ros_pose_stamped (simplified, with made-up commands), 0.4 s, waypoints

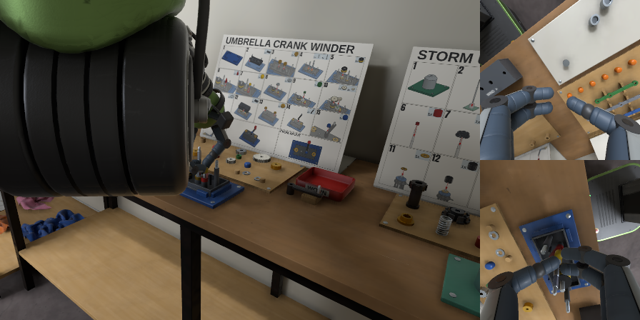R 393 -31 50, 2 -1 -100, -97 22 -2, 1, tips 0 -9 129, 12 10 131, -12 7 130. L 460 377 109, 0 0 -100, 62 79 0, 17, tips 0 18 129, 12 -17 131, -12 -17 131. Base. Camera -50 -405 302, 78 51 -37, 56 -83 5
right_pose: {position: {x: 0.3927, y: -0.0313, z: 0.0500}, orientation: {x: -0.623, y: 0.783, z: -0.008, w: 0.003}}
right_gripper: {position: 0.0006}
right_thumb: {thumb_x: 0.0000, thumb_y: -0.0093, thumb_z: 0.1292}
right_index: {index_x: 0.0115, index_y: 0.0100, index_z: 0.1307}
right_middle: {middle_x: -0.0115, middle_y: 0.0069, middle_z: 0.1295}
left_pose: {position: {x: 0.4598, y: 0.3768, z: 0.1093}, orientation: {x: -0.328, y: -0.945, z: 0.002, w: 0.001}}
left_gripper: {position: 0.0173}
left_thumb: {thumb_x: 0.0000, thumb_y: 0.0177, thumb_z: 0.1295}
left_index: {index_x: 0.0115, index_y: -0.0167, index_z: 0.1308}
left_middle: {middle_x: -0.0115, middle_y: -0.0166, middle_z: 0.1305}
base: {forward: 0.0000, left: 0.0000, turn_left: 0.000}

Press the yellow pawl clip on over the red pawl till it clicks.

right_pose: {position: {x: 0.3925, y: -0.0311, z: 0.0433}, orientation: {x: -0.623, y: 0.783, z: -0.009, w: 0.003}}
right_gripper: {position: 0.0004}
right_thumb: {thumb_x: 0.0000, thumb_y: -0.0079, thumb_z: 0.1283}
right_index: {index_x: 0.0115, index_y: 0.0072, index_z: 0.1295}
right_middle: {middle_x: -0.0115, middle_y: 0.0068, middle_z: 0.1294}
left_pose: {position: {x: 0.4599, y: 0.3768, z: 0.1093}, orientation: {x: -0.328, y: -0.945, z: 0.001, w: 0.001}}
left_gripper: {position: 0.0166}
left_thumb: {thumb_x: 0.0000, thumb_y: 0.0172, thumb_z: 0.1297}
left_index: {index_x: 0.0115, index_y: -0.0166, index_z: 0.1308}
left_middle: {middle_x: -0.0115, middle_y: -0.0170, middle_z: 0.1309}
base: {forward: -0.0001, left: 0.0000, turn_left: 0.000}
